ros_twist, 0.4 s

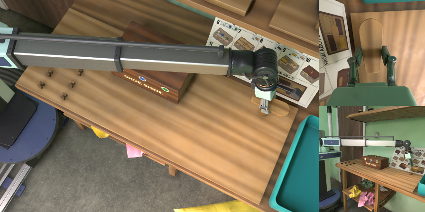R 1083 387 91, 31 0 -95, 0 -100 0, 47. Base. Camera 988 -167 1236, -18 31 -93, 89 46 -2

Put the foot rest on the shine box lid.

twist: {linear: {x: -0.188, y: -0.014, z: 0.082}, angular: {x: 0.00, y: 0.00, z: 0.00}}
gripper: {position: 0.033}
cmd_vel: {linear: {x: 0.000, y: 0.000}, angular: {z: 0.000}}
